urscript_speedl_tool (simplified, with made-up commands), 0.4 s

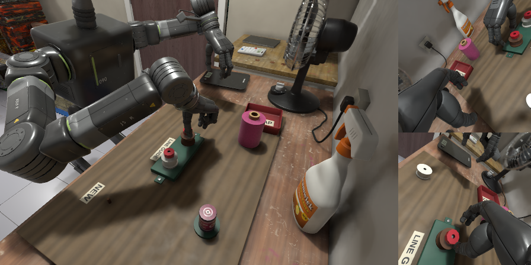R 0 381 465, 0 100 0, 62 0 78, 42, tips 15 16 125, 24 73 126, 7 74 125, -10 40 66, -22 39 59. L 66 311 704, 0 100 0, -61 0 79, 62, tips 15 -9 124, 24 -85 126, 6 -85 125, -10 -40 66, -21 -39 59. Base. Camera 459, 1 65 76, 100 -2 0

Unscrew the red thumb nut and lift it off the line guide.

right: speedl(in_tool([0.066, 0.045, -0.001, 0.00, 0.00, 0.00]), a=5)
right: rq_move(158)
right: set_thumb([0.002, 0.007, 0.000])
right: set_index([0.000, 0.000, 0.000])
right: set_middle([0.000, 0.000, 0.000])
right: set_ring([0.000, 0.000, 0.000])
right: set_little([0.000, 0.000, 0.000])
left: speedl(in_tool([-0.002, 0.002, 0.000, 0.00, 0.00, 0.00]), a=5)
left: rq_move(91)
left: set_thumb([0.000, 0.000, 0.000])
left: set_index([0.000, 0.000, 0.000])
left: set_middle([0.000, 0.000, 0.000])
left: set_ring([0.000, 0.000, 0.000])
left: set_little([0.000, 0.000, 0.000])
set_base([0.000, 0.000, 0.000])
